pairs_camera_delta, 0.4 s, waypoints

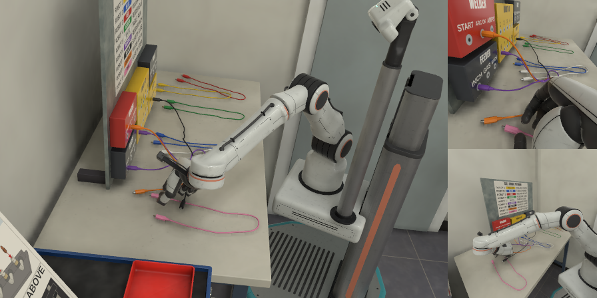R -183 136 1397, -58 63 52, 17 -53 83, 8, tips 24 45 155, 25 88 157, 9 62 105, -14 57 94, -30 55 85. Base. Camera 918, 11 -83 -55

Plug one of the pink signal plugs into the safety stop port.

position x=-17 y=+13 z=+17 rotation rx=+0.3 ry=-1.6 rz=-0.9 grip=-1 thumb thumb_x=-1 thumb_y=+1 thumb_z=+0 index index_x=+0 index_y=+0 index_z=+0 middle middle_x=+0 middle_y=+0 middle_z=+0 ring ring_x=+0 ring_y=+0 ring_z=+0 little little_x=+0 little_y=+0 little_z=+0 | base forward=+0 left=+0 turn_left=+0.0
